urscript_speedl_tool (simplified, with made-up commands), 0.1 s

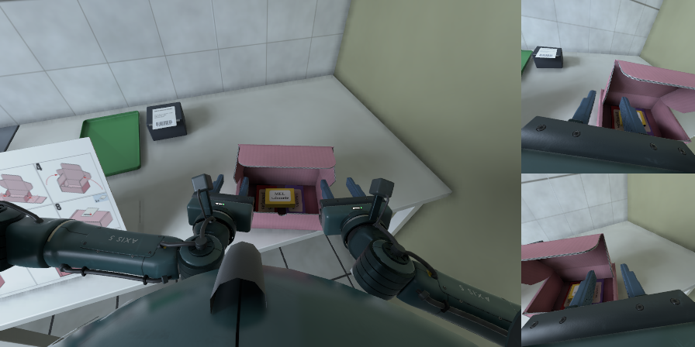R 162 403 314, -2 32 95, 100 -6 4, 44. L -60 405 323, 11 32 94, 99 2 -12, 44. Base. Head -4 49. Camera 1397, 0 76 65, 100 0 0

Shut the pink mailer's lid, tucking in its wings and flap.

right: speedl(in_tool([0.000, 0.000, 0.000, 0.00, 0.00, 0.00]), a=5)
right: rq_move(152)
left: speedl(in_tool([0.000, 0.000, 0.000, 0.00, 0.00, 0.00]), a=5)
left: rq_move(154)
set_base([0.000, 0.000, 0.00])
set_head([0.00, 0.00])
